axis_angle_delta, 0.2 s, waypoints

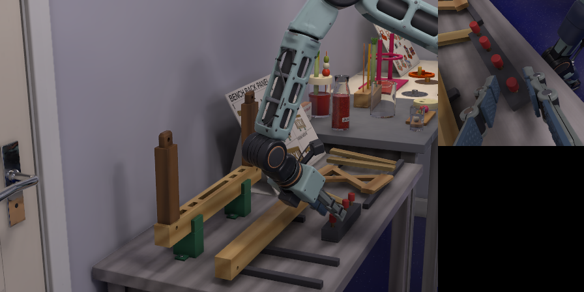R 355 61 833, -21 -73 -64, -96 28 0, 36. Base. Camera -190 1494 1419, 48 -83 -28, -87 -50 -2

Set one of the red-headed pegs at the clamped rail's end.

position: 0.0 0.0 -0.4; rotation: 0.74 -0.57 0.35 0.2
base: 0.0 0.0 0.0
